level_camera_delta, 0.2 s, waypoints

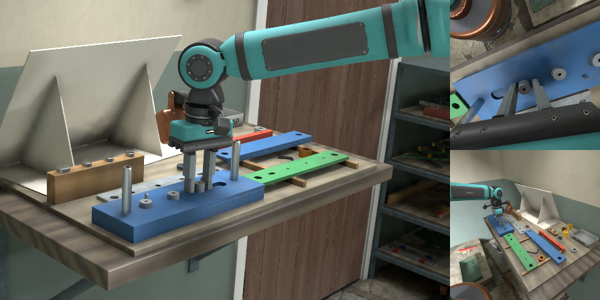R -19 438 1210, 0 100 0, -79 0 -62, 30. Base. Camera 493, 2 29 96, 100 -7 0

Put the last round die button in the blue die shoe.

R501497500500501500500 B499501500
